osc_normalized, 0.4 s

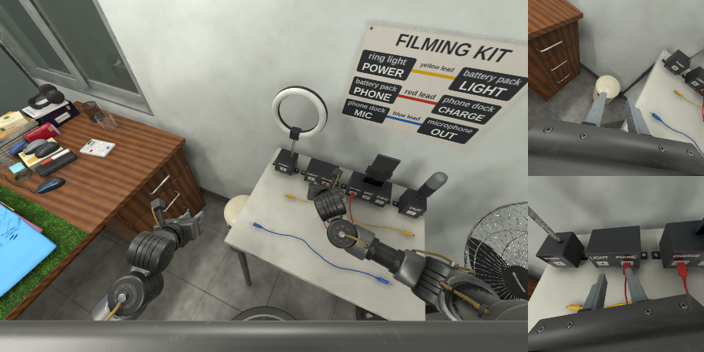R 588 -216 79, 77 -14 -63, -18 -98 0, 34. L 433 218 138, 74 -11 -66, -1 -99 16, 34. Base. Head 0 52. Camera 125 0 740, 61 0 -79, 0 -100 0

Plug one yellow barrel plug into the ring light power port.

[-0.038, 0.135, -0.040, -0.002, -0.001, 0.625, 0.39, 0.000, 0.000, 0.000, 0.000, 0.000, 0.000, 0.39, 0.000, 0.000, 0.000, 0.000, 0.000]
